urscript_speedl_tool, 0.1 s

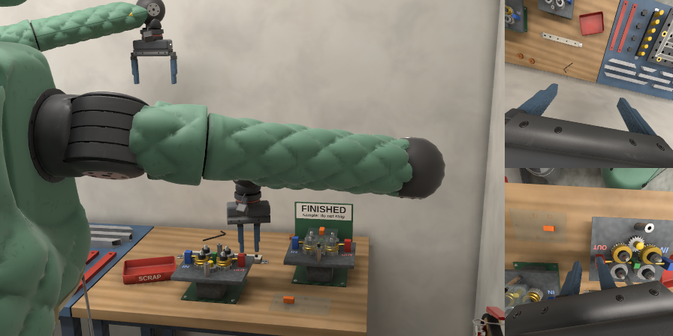R -24 585 1394, 0 100 0, -100 0 -7, 28. L -304 178 1759, 0 100 0, -98 0 19, 110. Base. Camera 718, -1 26 97, 100 3 0

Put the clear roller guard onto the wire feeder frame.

speedl(in_tool([0.047, -0.046, 0.021, 0.04, -0.01, -0.67]), a=5) # right
rq_move(191) # right
speedl(in_tool([0.000, 0.000, 0.000, 0.00, 0.00, 0.00]), a=5) # left
rq_move(0) # left
set_base([0.000, 0.000, 0.00])
